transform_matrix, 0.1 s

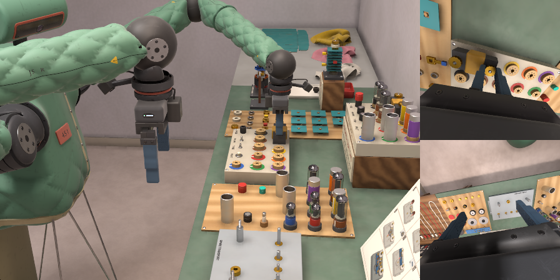R 508 -539 347, 0 0 -100, 0 100 0, 110. L 753 192 81, 0 0 -100, -2 -100 0, 22. Base. Camera 676 -1408 793, -8 90 -42, 100 7 -3
right matrix: -1.000 0.000 -0.002 0.508 0.000 1.000 0.002 -0.539 0.002 0.002 -1.000 0.347; gripper: 0.110
left matrix: 1.000 -0.017 0.000 0.753 -0.017 -1.000 0.004 0.192 0.000 -0.004 -1.000 0.081; gripper: 0.022
base: 0.000 0.000 0.000

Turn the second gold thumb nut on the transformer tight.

left matrix: 0.879 -0.477 0.001 0.754 -0.477 -0.879 0.004 0.191 -0.001 -0.004 -1.000 0.082; gripper: 0.000
